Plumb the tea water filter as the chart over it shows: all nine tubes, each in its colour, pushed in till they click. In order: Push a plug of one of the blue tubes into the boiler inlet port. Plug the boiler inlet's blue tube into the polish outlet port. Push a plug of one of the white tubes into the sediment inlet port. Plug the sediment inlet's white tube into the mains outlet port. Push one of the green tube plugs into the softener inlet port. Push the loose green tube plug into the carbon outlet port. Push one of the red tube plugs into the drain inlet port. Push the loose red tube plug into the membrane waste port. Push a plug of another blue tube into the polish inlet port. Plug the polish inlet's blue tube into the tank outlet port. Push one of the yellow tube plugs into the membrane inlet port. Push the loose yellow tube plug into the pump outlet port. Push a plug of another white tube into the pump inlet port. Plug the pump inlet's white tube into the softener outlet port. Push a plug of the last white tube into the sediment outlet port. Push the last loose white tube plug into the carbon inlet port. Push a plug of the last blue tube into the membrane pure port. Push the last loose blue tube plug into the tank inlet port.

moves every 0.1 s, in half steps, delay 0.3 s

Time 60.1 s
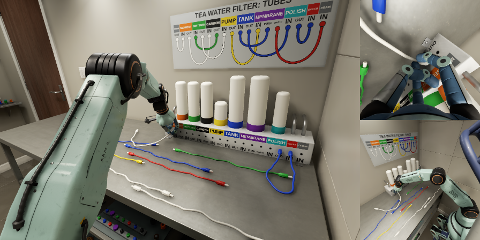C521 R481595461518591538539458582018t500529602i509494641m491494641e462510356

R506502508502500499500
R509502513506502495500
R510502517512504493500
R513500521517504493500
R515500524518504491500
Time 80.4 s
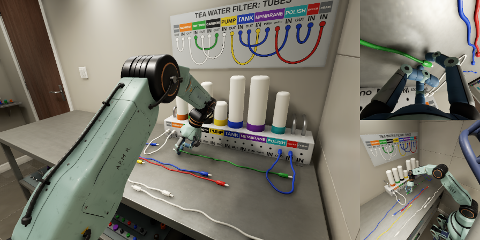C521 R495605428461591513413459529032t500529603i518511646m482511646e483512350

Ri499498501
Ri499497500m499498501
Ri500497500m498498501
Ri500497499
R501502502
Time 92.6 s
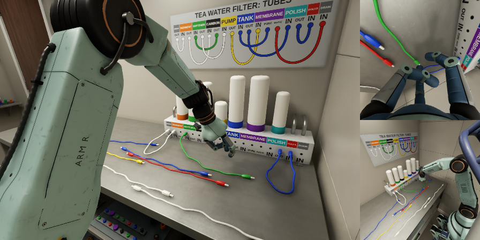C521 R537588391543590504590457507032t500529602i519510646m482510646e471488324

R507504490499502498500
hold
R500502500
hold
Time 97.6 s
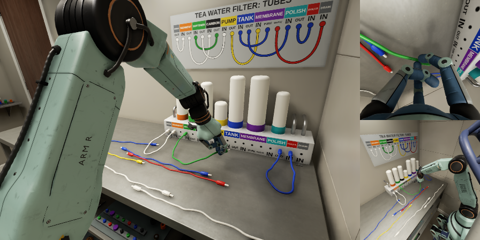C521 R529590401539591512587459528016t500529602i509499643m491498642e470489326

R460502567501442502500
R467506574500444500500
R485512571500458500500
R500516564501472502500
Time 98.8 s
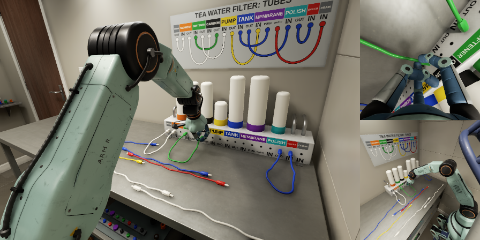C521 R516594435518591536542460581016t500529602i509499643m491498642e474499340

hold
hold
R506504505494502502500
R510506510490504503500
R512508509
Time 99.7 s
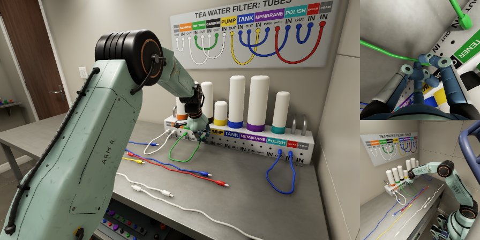C521 R517595436517593532544464582016t500529602i509499643m491498642e475502343

R504502502
R502500503
R502498506
R503498510
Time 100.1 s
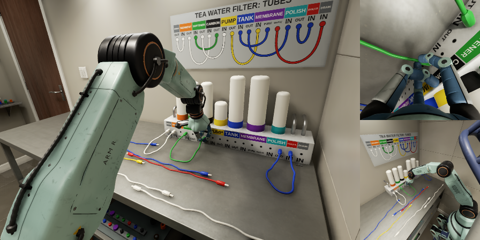C521 R518596437518593532544464582015t500529602i509499643m491498642e476502344

R505498514
R507498517
R509500516
R507500512
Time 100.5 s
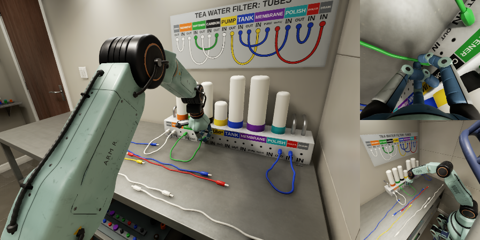C521 R519595437517593532544464582016t500529602i509498642m491497642e476503344

hold
hold
hold
R508500511509500496500
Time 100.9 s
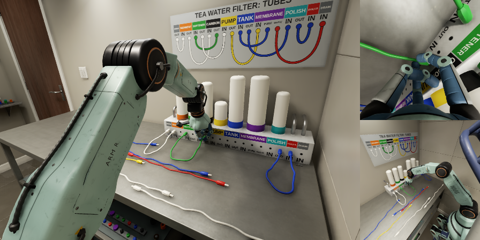C521 R520595439517593531544464582018t500529602i510494641m492493640e477505346

R510502517517500493500
R511500519522502489500
R514500522523502488500m519507492
R513500525522500489500m520508492
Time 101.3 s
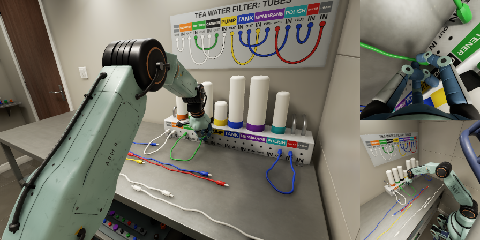C521 R520595440518592533543462582019t500529602i510493640m492492640e476504345

R515498527519500489500
R515496527517500490500
R516496528512500493500
R517498530
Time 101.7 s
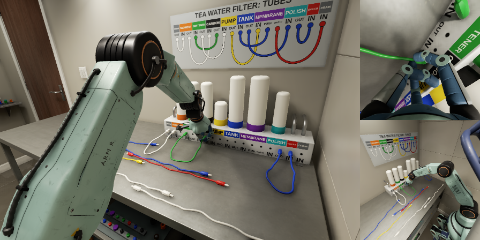C521 R521596441525585546541448575026t500529602i510487637m492486637e475502343

R517498530
R513500525506500498500
hold
hold
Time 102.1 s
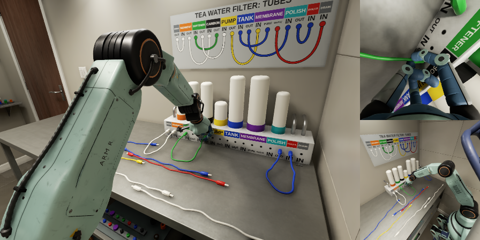C521 R522595443528581551539442571030t500529602i510483635m492482634e475502343

hold
R508500514503500498500
R501500504
R496500495502500499500
R493500490
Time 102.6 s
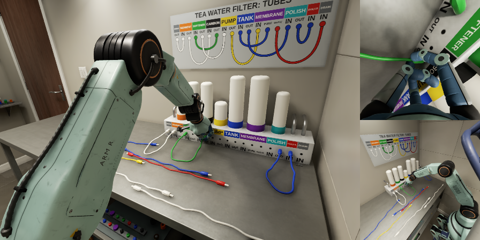C521 R522595443528581551539441571031t500529602i510482635m492481634e475502343

R493500490
R493498490
R494496492
R496496495500500500500
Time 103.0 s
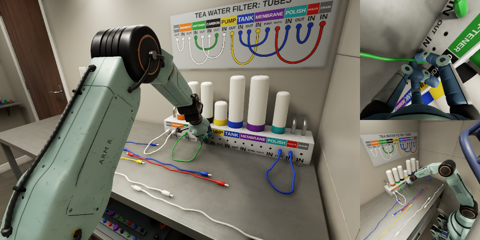C521 R521595441528581551539441571021t500529602i510491639m492490639e474499341

Rm520501488
Ri480499488m521500488
hold
hold
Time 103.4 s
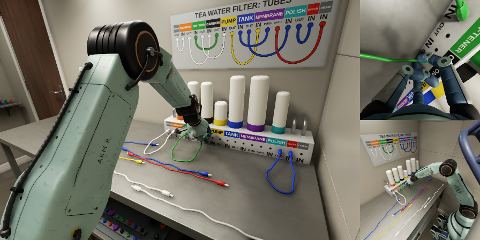C521 R520596439529581551539441571016t500529602i509497642m492496641e473498339

Ri510506500m489507501
Ri510506499m490506499
R499498498i510506499
R499502498i512508502m487509502
Ri504507505m494508505
Ri500506505m499507505
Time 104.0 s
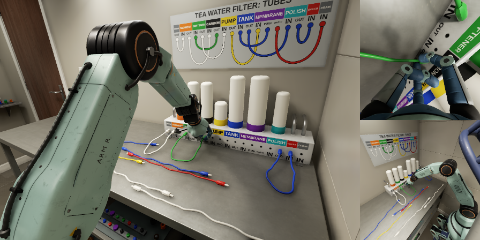C521 R520595439529581552538441571021t500529602i514500641m487499641e473498339

Ri496504503m503504503
Ri496502501m504502501
Ri498501501m503501501
hold
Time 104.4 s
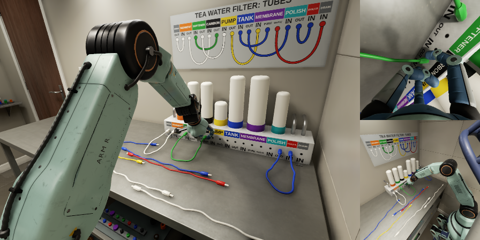C521 R520595439529581552538441571035t500529602i522508645m478509645e473498339

hold
hold
R502482479498506501500
R503466453498514501500
R501464427497532502500
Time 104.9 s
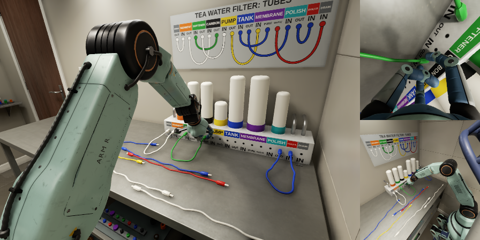C521 R520595439529581552538441571032t500529602i519510647m482511647e473498339

R502474409494548505500
R505486402493560508500
R505496399493566510500
R506498396493570510500
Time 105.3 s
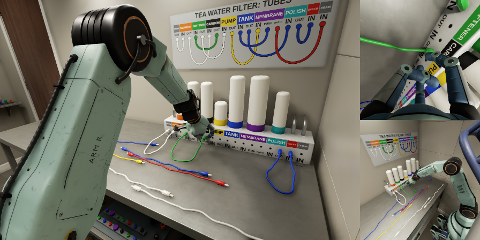C521 R520590430534582547548442566032t500529602i519510647m482511647e470493333

R506498396493570510500
R507498398494570512500
R510500398496570511500
R510506398497564510500
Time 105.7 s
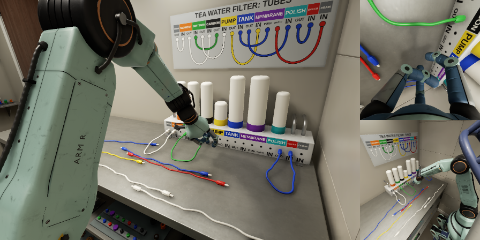C521 R522588407545586524577449539032t500529602i519510647m482511647e466487324

R508512407499552508500
R507518422499536506500
R505522446498518504500
R503516470
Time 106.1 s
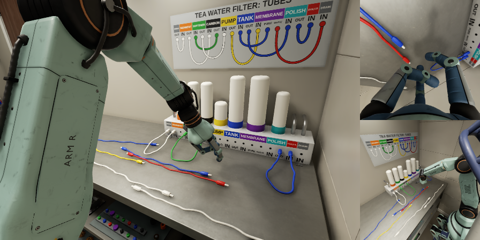C521 R524588384544590500590456498032t500529602i519510647m482511647e465484319

hold
R499500498500500500500
R500500500
hold
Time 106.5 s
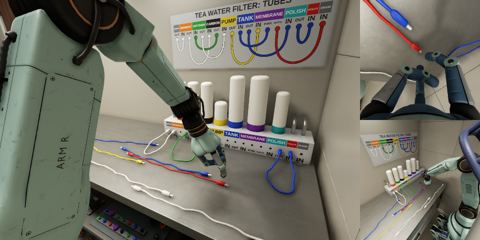C521 R525592372540591492589459482032t500529602i519510647m482511647e465483316

hold
hold
hold
R488518514500514500500
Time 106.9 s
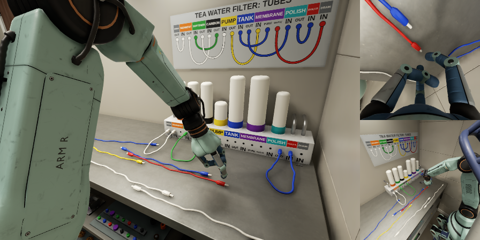C521 R525592371540591492589459482032t500529602i519510647m482511647e465483316

R477536527500524500500
R481546524500522500500
R489544516500514500500
R496532505
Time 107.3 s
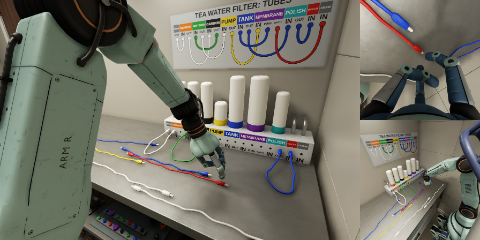C521 R523594373540591489588459476032t500529602i519510647m482511647e466484317

R498522501
R499512498501500502500
R500506500
R500502500
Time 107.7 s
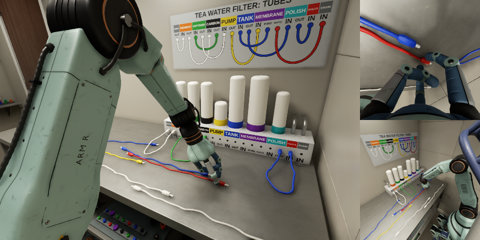C521 R521603376539591486586459469032t500529602i519510647m482511647e469488325

hold
hold
hold
Ri491495500m508495500
Ri482490492m517490492
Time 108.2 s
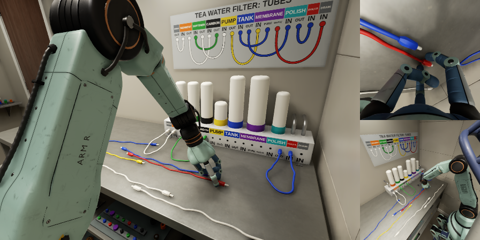C521 R521604376538591486586460468032t500529602i519510647m482511647e469489326

Ri482490491m518489491
Ri485492491m515491491
Ri480492487m520492487
Ri480494487m520495487
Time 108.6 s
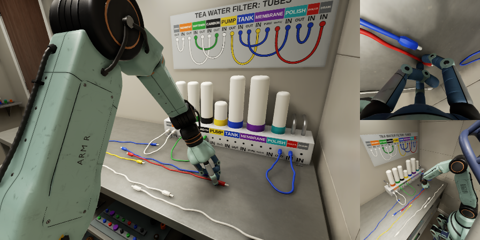C521 R521604376538591486586460468018t500529602i510505645m490504644e469489326

Ri481496488
Ri481498489m518498489
hold
Ri482498489
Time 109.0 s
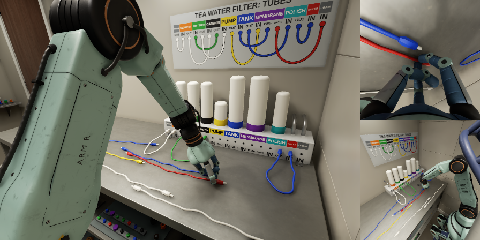C521 R521604376538591486586460468015t500529602i509499643m492499643e469489326

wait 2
R500498500
R500490500
R508476501
R520462503500498500500
R537454503498488501500
R553452501497478500500
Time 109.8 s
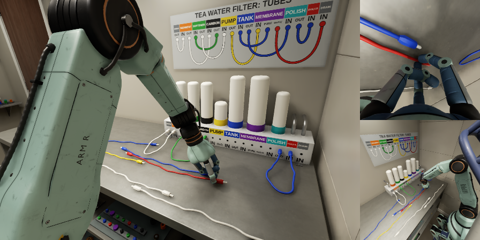C521 R521602376538592486586460469015t500529602i509499643m492499643e469488326

R573460501497464500500
R586474499496452501500
R594486496494446499500
R594496496494442499500
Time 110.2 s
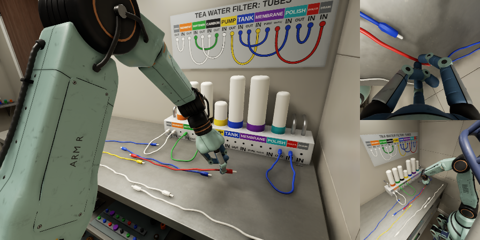C521 R531593376539591490589460480015t500529602i509499643m492499643e469486322

R592498497494442499500
R595500497494442499500
R596500496495440496500
R598500495495440496500
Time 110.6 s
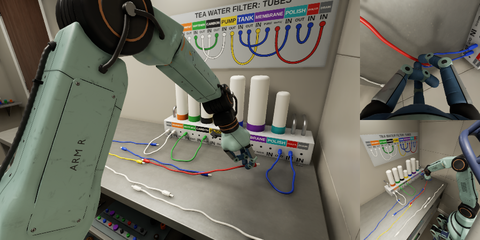C521 R551590376540592503590460519015t500529602i509499643m492499643e474487320

R598500498495440496500
R597502500495440496500
R595504507496444495500
R593508518496450495500
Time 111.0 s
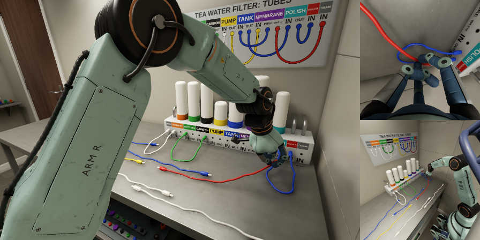C521 R572590376536592516573461557015t500529602i509499643m492499643e485492321

R579512529496462495500
R560516538499476496500
R539514536500488497500
R521512529
